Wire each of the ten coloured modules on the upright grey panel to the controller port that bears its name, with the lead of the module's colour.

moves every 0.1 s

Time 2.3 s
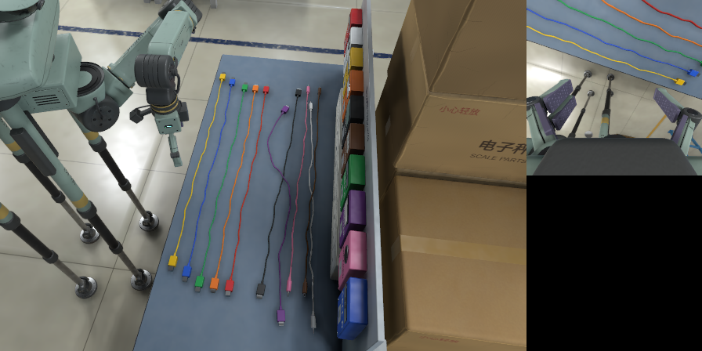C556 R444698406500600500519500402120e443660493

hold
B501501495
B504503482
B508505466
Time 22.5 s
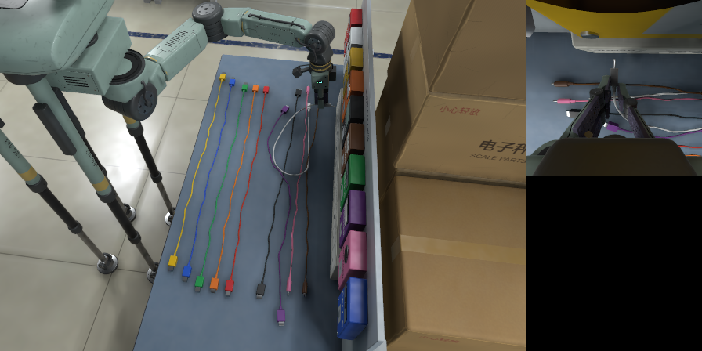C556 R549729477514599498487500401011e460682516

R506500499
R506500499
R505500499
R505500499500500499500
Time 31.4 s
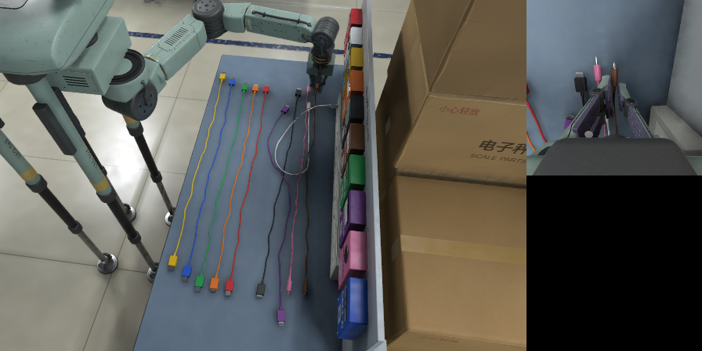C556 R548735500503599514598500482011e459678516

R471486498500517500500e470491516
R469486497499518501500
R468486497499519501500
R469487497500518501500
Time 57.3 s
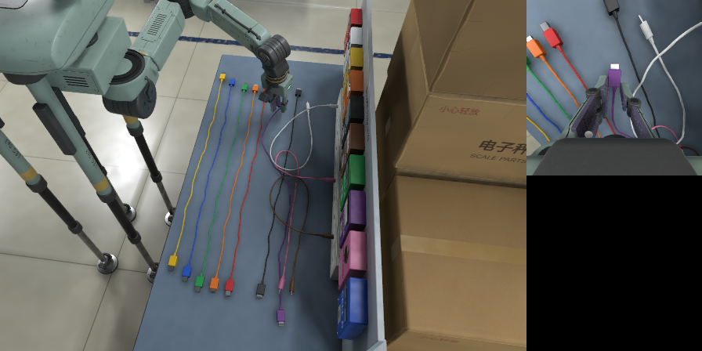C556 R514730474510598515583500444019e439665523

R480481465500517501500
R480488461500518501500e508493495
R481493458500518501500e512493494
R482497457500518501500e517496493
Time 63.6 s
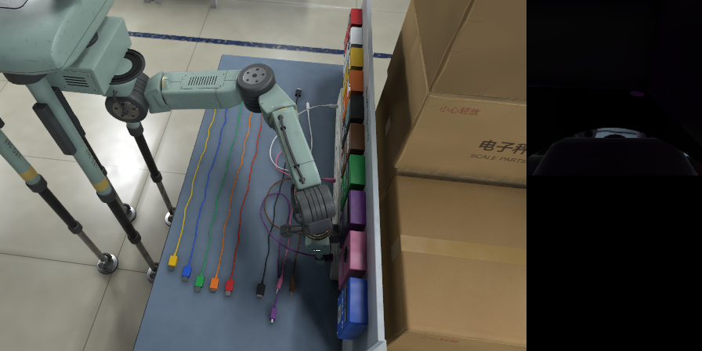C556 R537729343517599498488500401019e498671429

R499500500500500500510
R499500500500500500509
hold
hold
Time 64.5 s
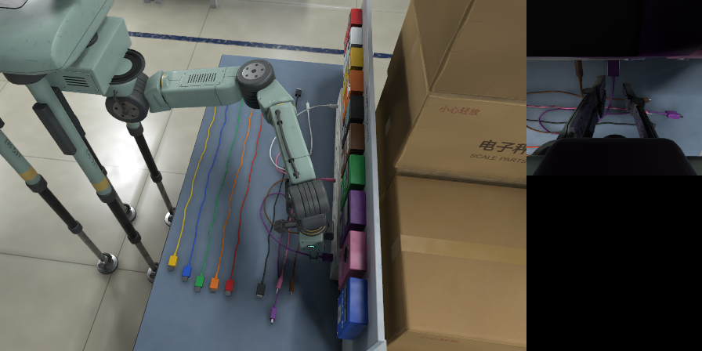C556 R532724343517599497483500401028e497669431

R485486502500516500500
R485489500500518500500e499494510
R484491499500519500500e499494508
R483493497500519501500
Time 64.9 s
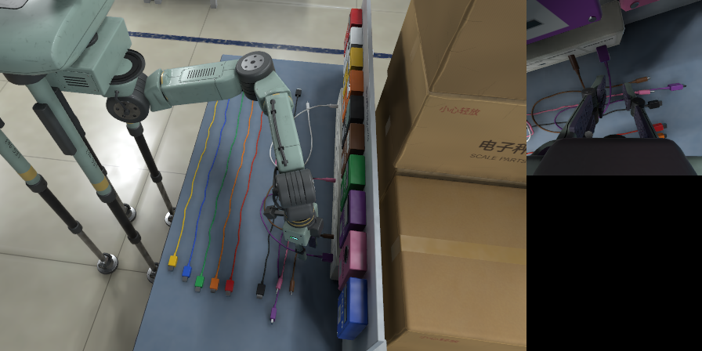C556 R525719343516598493457500410028e497666435

R484496495500519501500
R484499494500519500500
R484500493500518500500
R484500492500519500500e500500499
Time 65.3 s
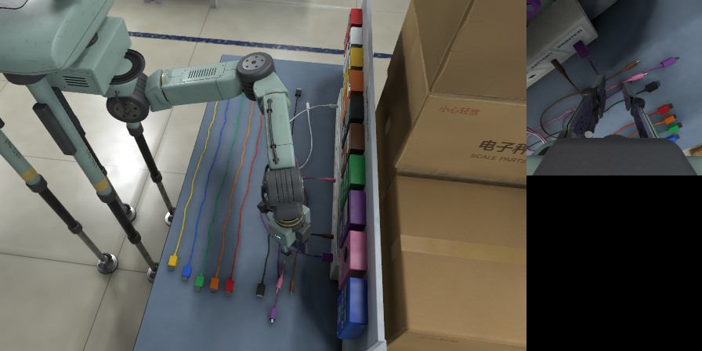C556 R519719341513598489436500423028e498667437

R483502491500519500500
R484503490500519500500
R485503490500519501500
R485504491500519501500
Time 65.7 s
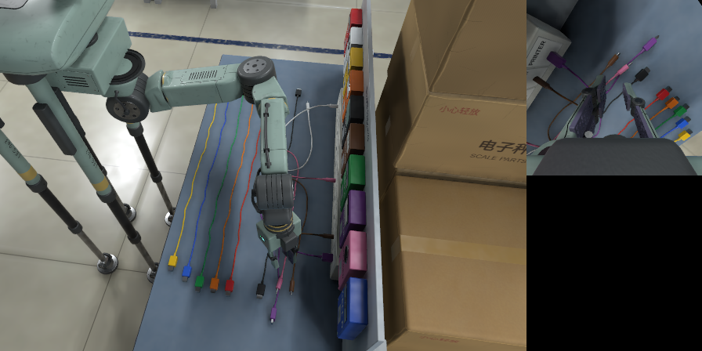C556 R511720336509599485414500448028e498669435

R485504491500519500500
R485504491500518500500e500502495
R485505491500519500500
R487505491500519500500
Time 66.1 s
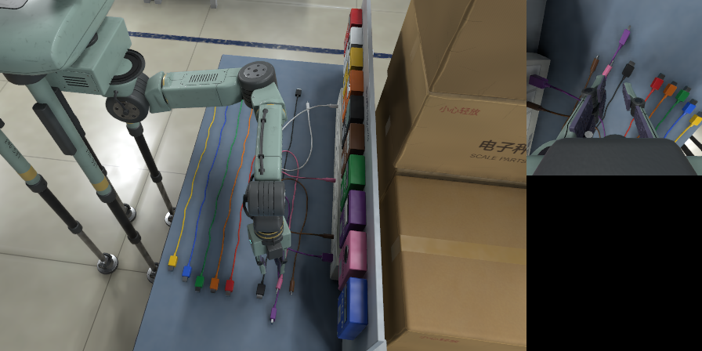C556 R505722332504599484403500475028e498671433

R487507492500518500500
R488510493500518500500
R490512494500519500500
R494515496500519500500
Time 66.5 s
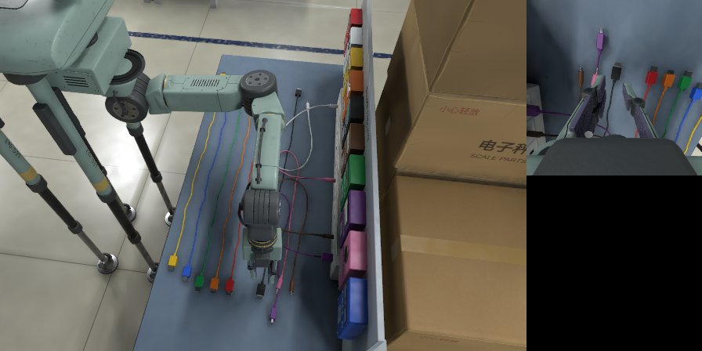C556 R500726329500599483400500503028e499676430

R498517499500517500500e501509500
R500518500500512500500
R500516500500507500500
R500511500
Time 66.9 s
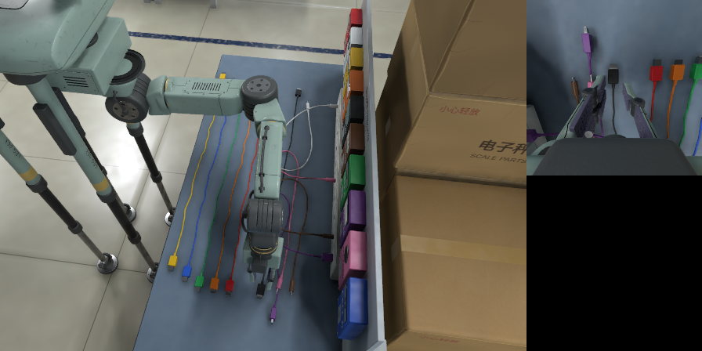C556 R500734329497599484402500520028e499680429

hold
hold
hold
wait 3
R501506501499499500500
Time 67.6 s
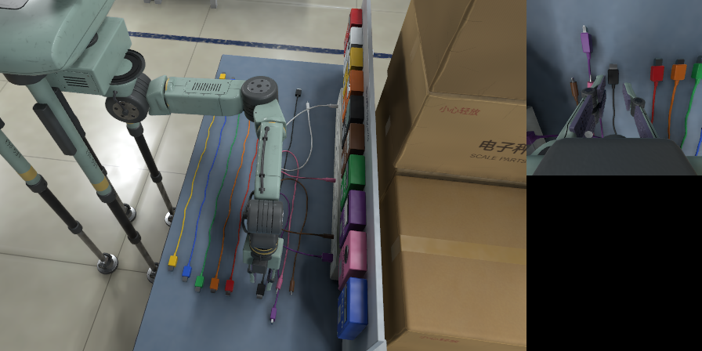C556 R500734329497599484402500520028e499681430

R501513502
R501515502500499501500
R501512500
R500507500
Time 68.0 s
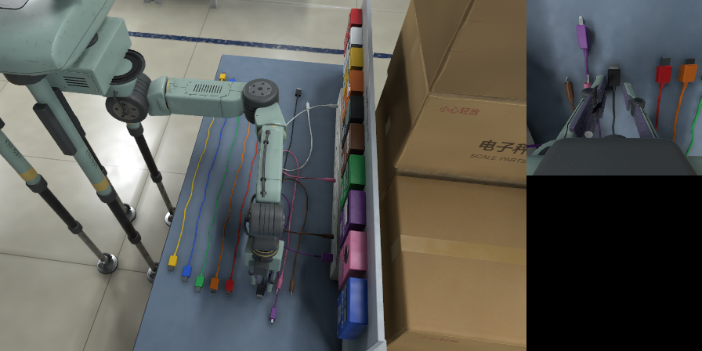C556 R500740330496598483402499518028e499684431

R500502500
hold
R500501500500500500472
hold
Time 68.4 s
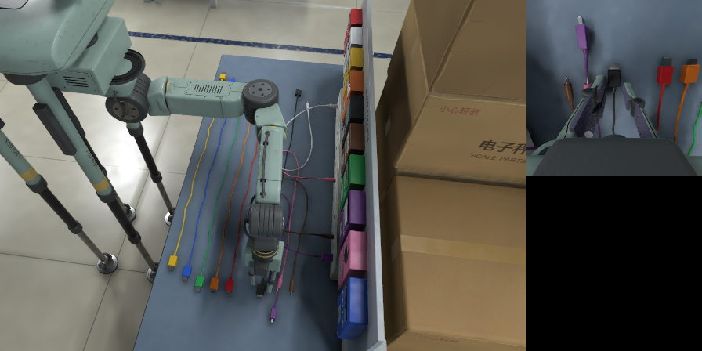C556 R500740330497598483402500518027e499684431

hold
hold
hold
hold
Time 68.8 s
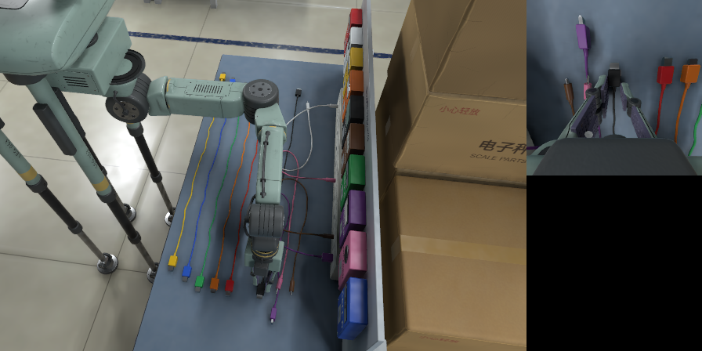C556 R500740330497598483402500518019e499684431

hold
hold
R498490501500499500500
R495481503500497500500e499485503
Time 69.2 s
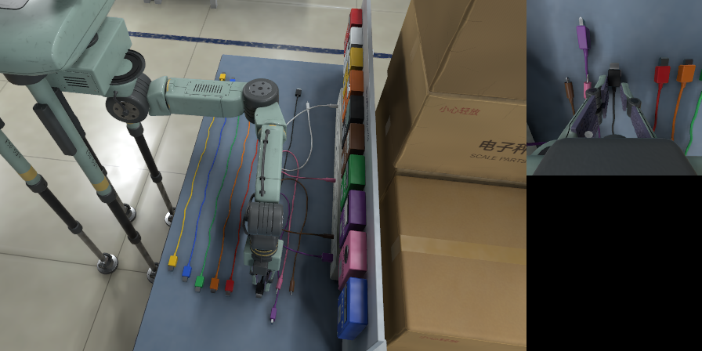C556 R500737330497598483401500517019e499684431

R488480508500491500500e500485509
R480483513500486500500e500487513
R477486516500483500500e499486513
R476488517501482501500
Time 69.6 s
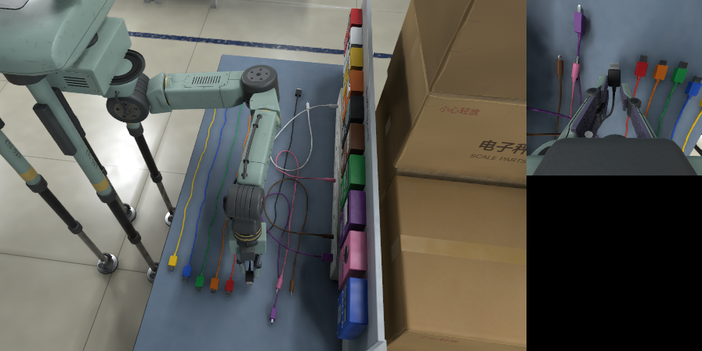C556 R491730336501598482400501495019e499677436

R478487517501482501500
R479487518500482500500
R481489521500482500500
R483491524500482501500e497486517
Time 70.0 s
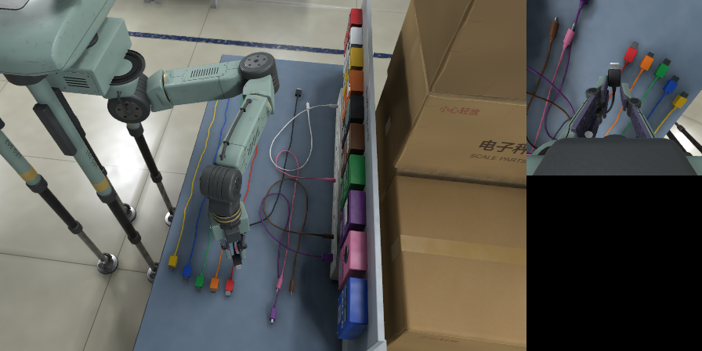C556 R482725345506598483405501468019e498672442

R486492529501482501500
R487493535501482501500
R491496540500481501500
R496497542500481500500e491491538
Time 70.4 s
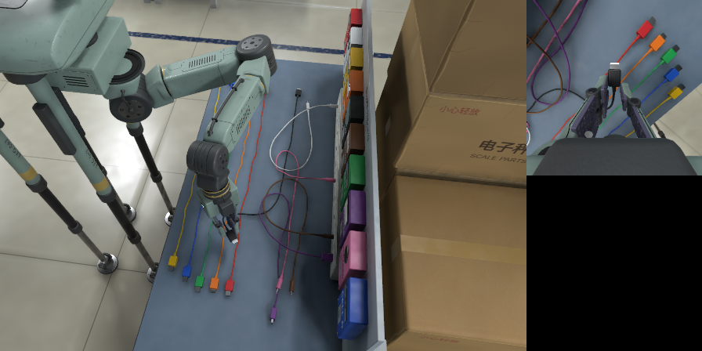C556 R478723361510598485418500442019e496667455

R498499544501482500500e489491540
R498499544501482501500e487494540
R499499544501481501500e485496541
R499499544501482500500e483498540
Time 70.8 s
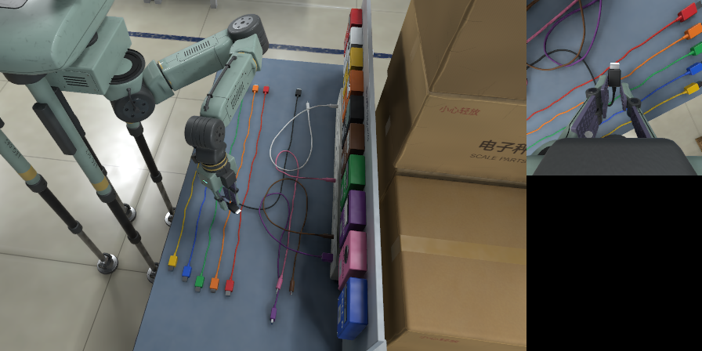C556 R477722380514598489438500422019e491664473

R499499545501482500500e479497542
R499499544500482500500e476499542
R501499544500482501500e472499541
R503499544501482501500e471502541
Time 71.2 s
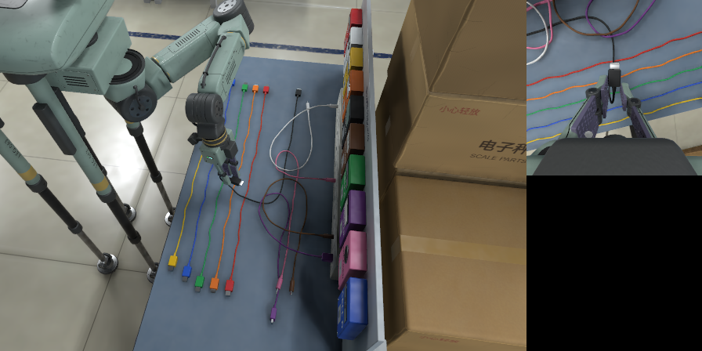C556 R477721400516598493461499408019e480664492

R506499545501486500500e467507541
R510499548501491500500e460512544
R513499550500494500500e455516541
R516499551501494500500e454517538
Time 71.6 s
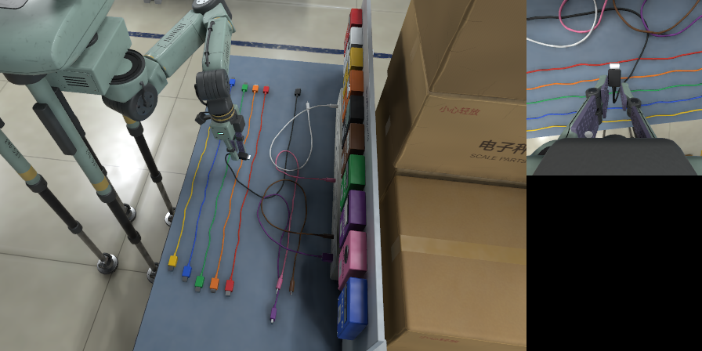C556 R482721422517598495475499403019e463669511

R518499550501495500500e455517532
R519499548501495500500e458515525
R521499549501495500500e460515521
R522499549501495500500e464513516
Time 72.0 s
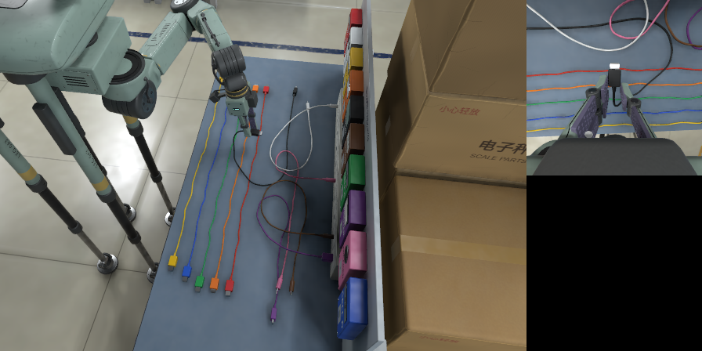C556 R491720443517599496482499402019e443677524

R528500545501495500500e475512511
R535501538501496499500e489506504
R542502528
R548502520
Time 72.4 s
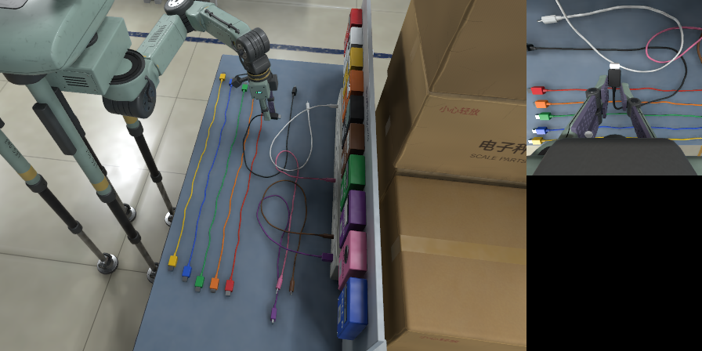C556 R504721458517599497487499401019e437681526

R552503514
R553504510e530499488
R553505507e531497486
R554507506e531499485
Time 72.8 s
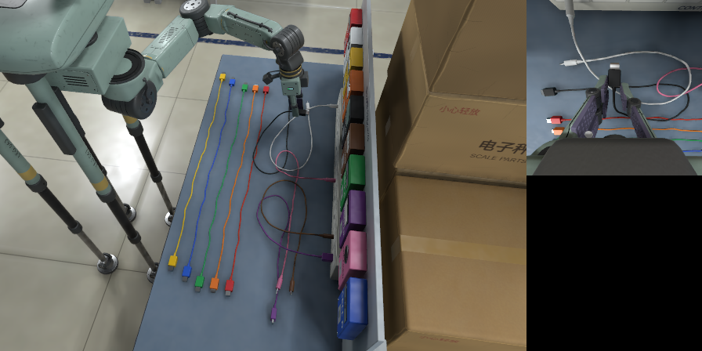C556 R530723463516599498487500401019e449681522

R550512501500500499500e533503482
R545515497e529505483
R535513495
R524507495
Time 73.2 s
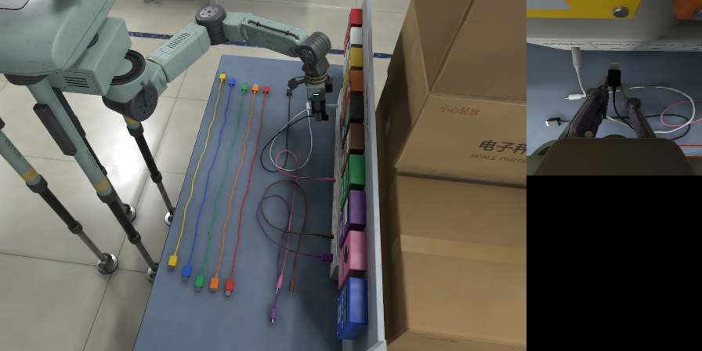C556 R547729463516599497487500401019e462683515

R512503496
hold
hold
hold
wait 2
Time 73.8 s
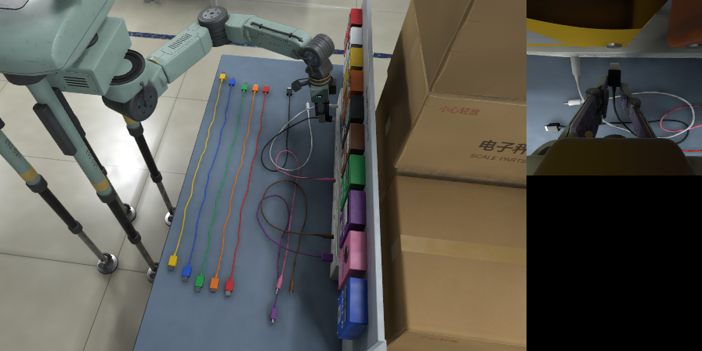C556 R548729462517599498487500401019e464684513

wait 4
R501500500
R503500500500499500500
R505500499500498500500
R506500499
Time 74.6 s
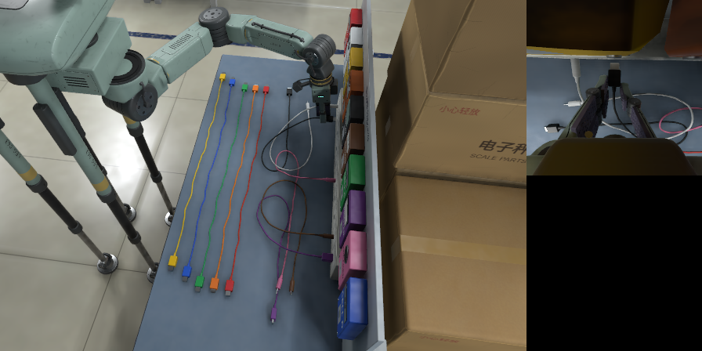C556 R550729462517599498488500401019e465684512

R506500499
R505500499500500498500
R506500499
R507500499500500497500
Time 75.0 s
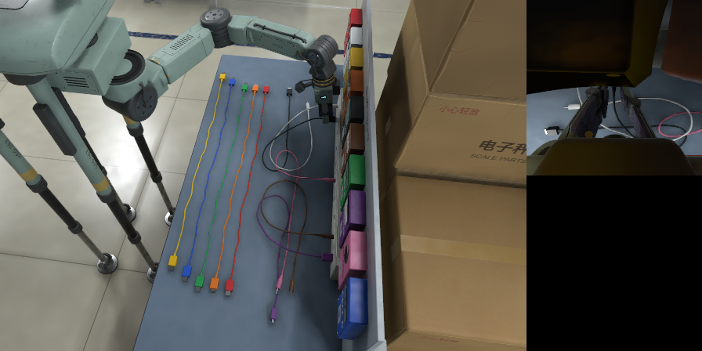C556 R552729462518598498489500401019e466684511

R508500498
R509500498
R509500498
hold
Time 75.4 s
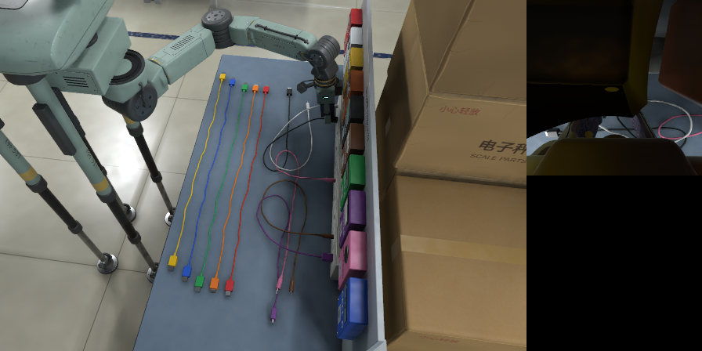C556 R553729462518598498489501401019e467684510

R507500498499500497500
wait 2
R503500500499500499500
R499499501500500501500
R498499501
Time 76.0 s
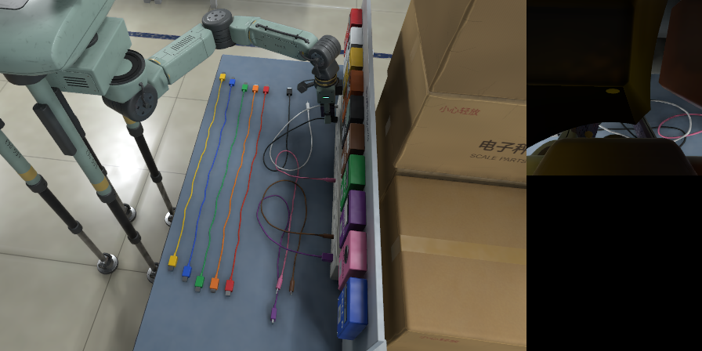C556 R553729462517598498489500401019e467684510

hold
hold
R500499500
hold
hold
hold
R500500500
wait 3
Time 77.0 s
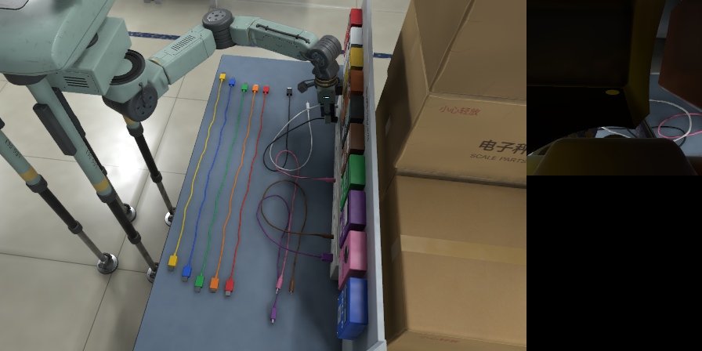C556 R553729462517599498489500401019e467684510

R500500500500500500510
R500500500500500500509
hold
hold
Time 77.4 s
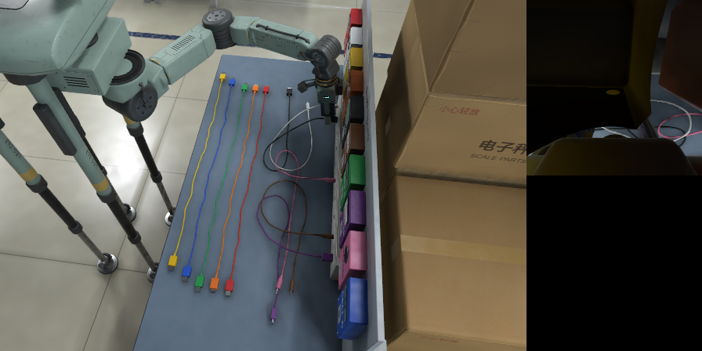C556 R553729462517599498489500401028e467684510

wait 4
R499500500
hold
hold
R499498500
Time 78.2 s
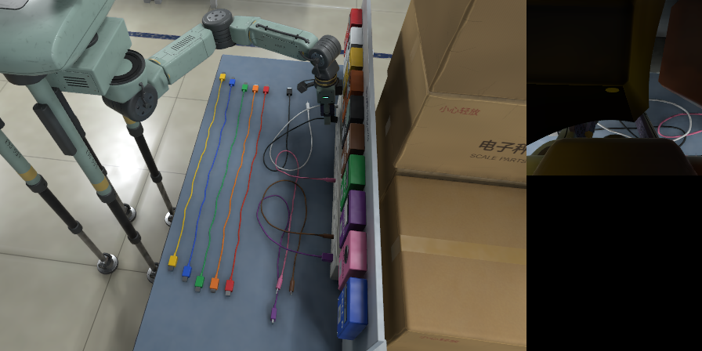C556 R553729462517599498489500401028e467684510

R491489501500501500500
R481479502500503500500
R471475496500508500500
R465477487500513500500e483490511
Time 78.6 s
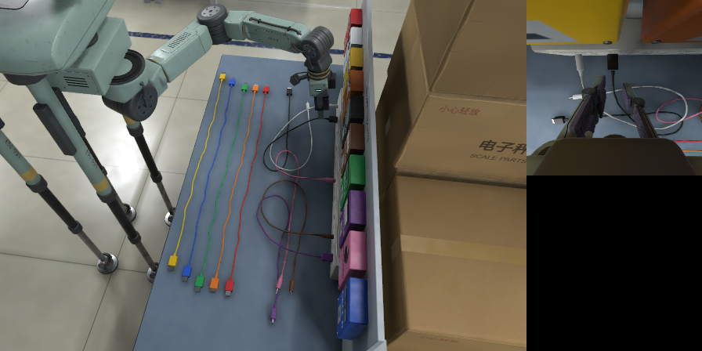C556 R545722461517599497483500402028e463681514

R466486472500516501500e492494505
R471495458500518501500e503499498
R476501451499517501500e511499492
R478502451500516501500
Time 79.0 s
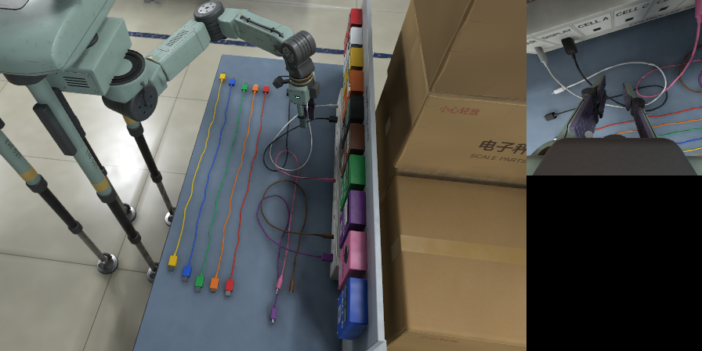C556 R533718448516598494461501408028e462680514

R477502450500515501500
R478503450499515500500
R478503451499515500500e520500483
R478503450499516501500e523497478
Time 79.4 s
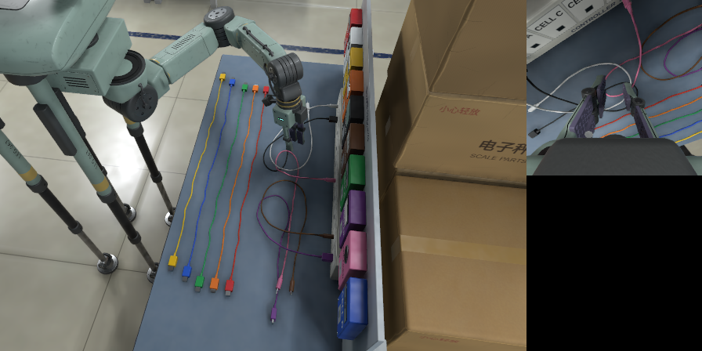C556 R522719424514599490439500421028e471680507

R478503451500515501500e524499476
R478503451500515500500e524499474
R477502450499515500500e524498471
R478502452499515500500e523499469
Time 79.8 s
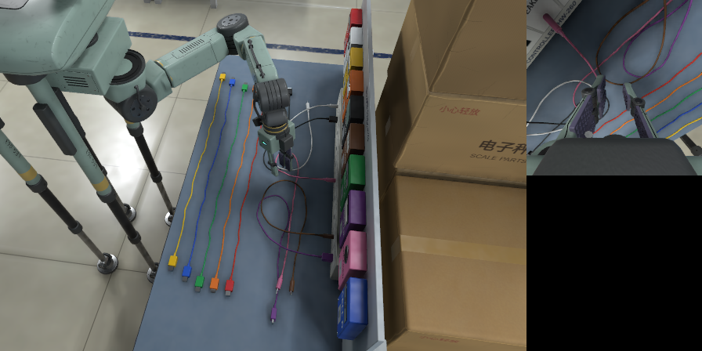C556 R512720402511599487422500437028e481679495

R478503451499515500500e523499466
R479503451499515500500e522498463
R478502451500515500500e521497461
R478502451500515500500e520500457
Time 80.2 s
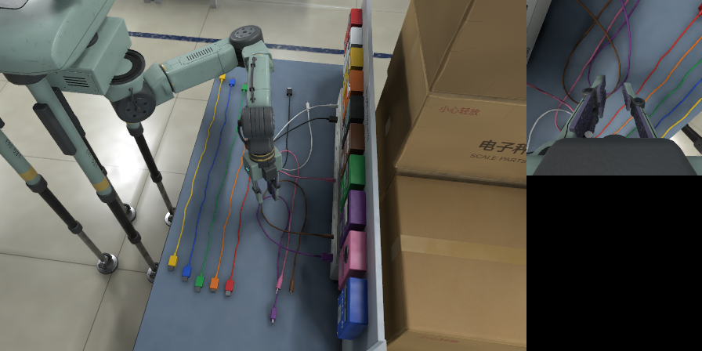C556 R503721383508599485411500454028e491677478

R479503451499515500500e517500456
R478503452499515500500e514499455
R477502451499515500500e512500453
R479502451499515500500e509500452
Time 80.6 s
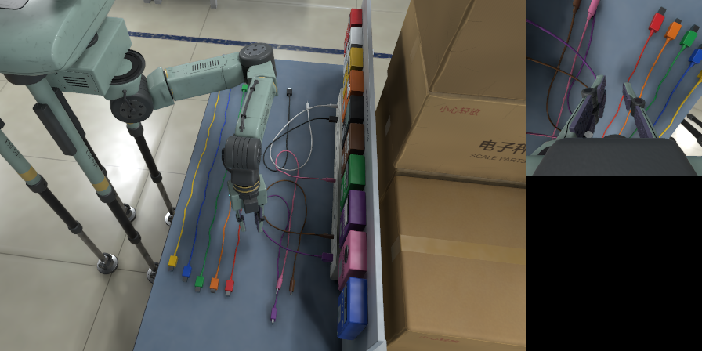C556 R492722359504599484402500479028e498677457

R479503451499516500500e506500450
R479505453500516500500e503501452
R480511457499516500500
R483518464499515500500
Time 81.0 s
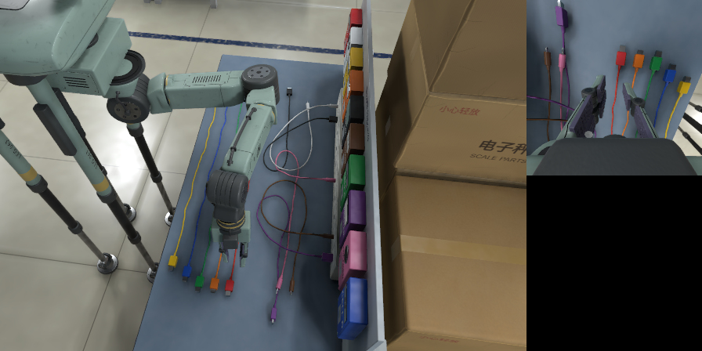C556 R482725338499599483400500503028e499678436

R490523479499510500500
R498522494499505500500
R501514501
hold
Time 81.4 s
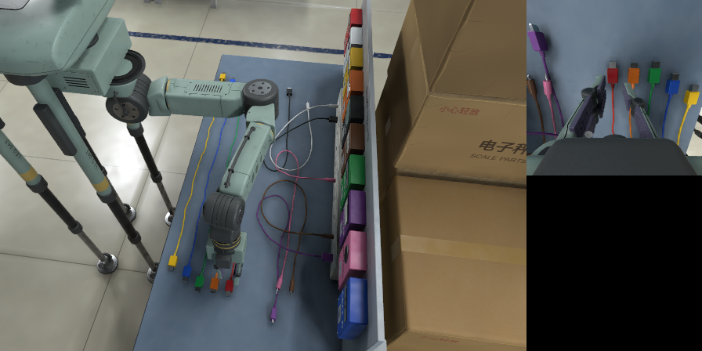C556 R479734332497599483401500514028e499684431

hold
hold
hold
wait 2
R501507500500501500500
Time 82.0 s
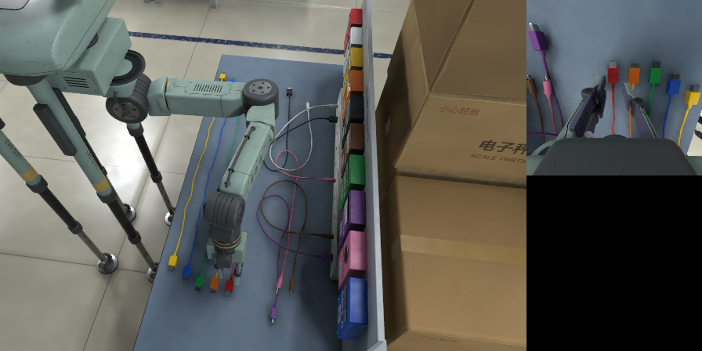C556 R480734332497598483401500514028e499684431

R502514500e500503500
R502516500
R500512500
R500507501
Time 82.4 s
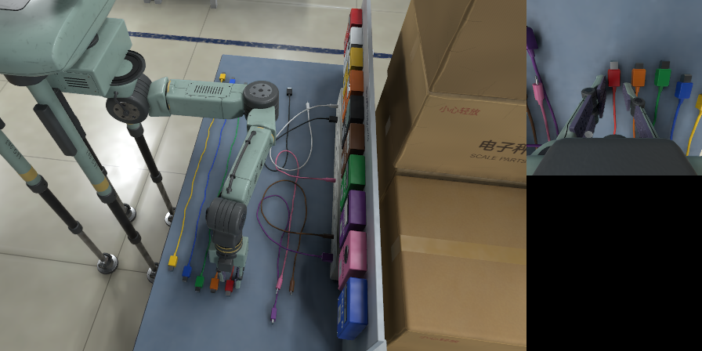C556 R480740332497598483401500515028e500686431

R500502501
hold
R500501500501500500472
hold
R500501501500500500500
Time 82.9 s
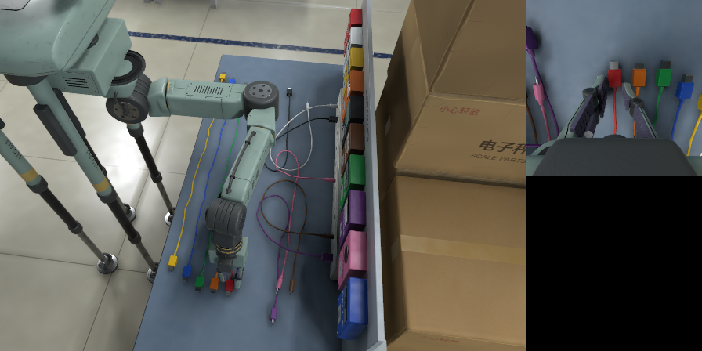C556 R480740332498599483401500515026e499686431

hold
hold
hold
hold
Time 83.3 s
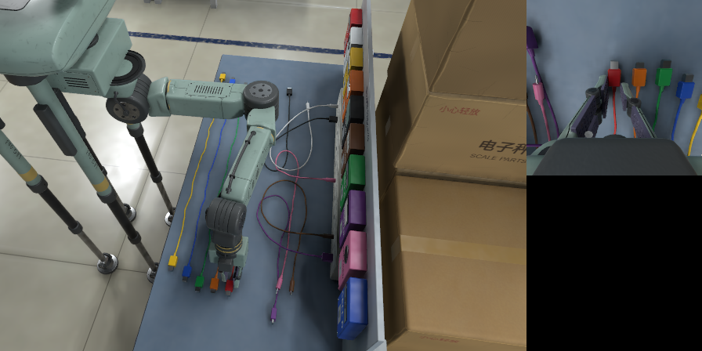C556 R480740333498598483401500515019e500686431

hold
R500489500
R500475501500497500500
R504465508500491500500
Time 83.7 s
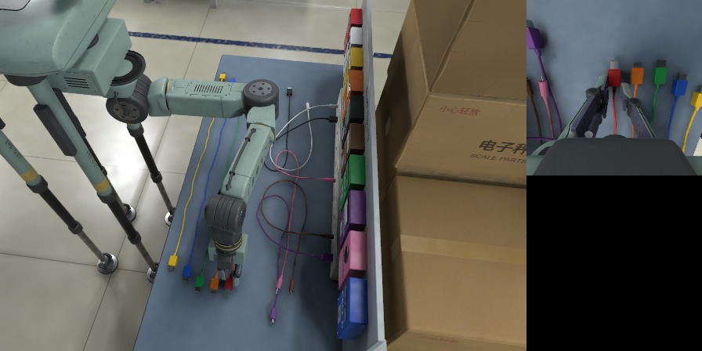C556 R480735333498598483401500513019e499684431

R508463519500486500500e500479519
R514474534500483500500e500483535
R518487545500482500500e498490544
R521495551500482501500e496498553
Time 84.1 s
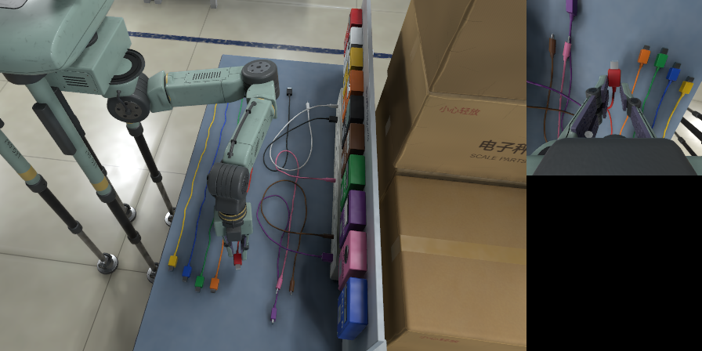C556 R486724346503598482401501488019e499677445

R520498551501483501500e493499551
R520499552501483500500e490501550
R520499551501484500500e487502549
R521499552501483500500e483499550
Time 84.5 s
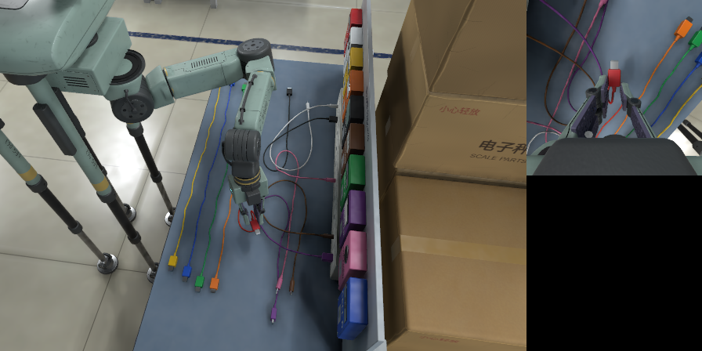C556 R495723369507598483407500463019e495678468

R520499551501484500500
R521498552501484500500
R521498551500484500500e476502543
R520499551500484500500e475502538
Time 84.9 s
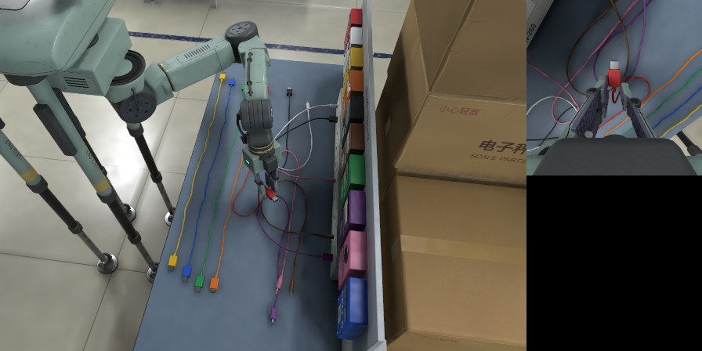C556 R504722392511598485419500441019e485679489

R520499551501484500500e474503536
R521499552501483500500e473500532
R520498551500483500500e472501530
R520498551500484500500e473501526
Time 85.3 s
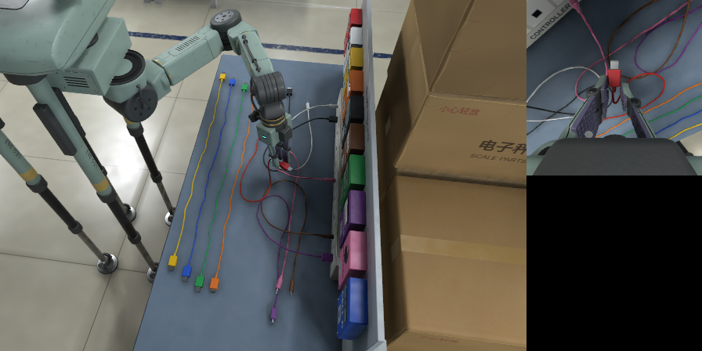C556 R513721415514598489437500423019e473680504

R520499551501484500500e474503524
R520499551501483500500e476502520
R522499550500483500500e477499517
R526502546500483500500
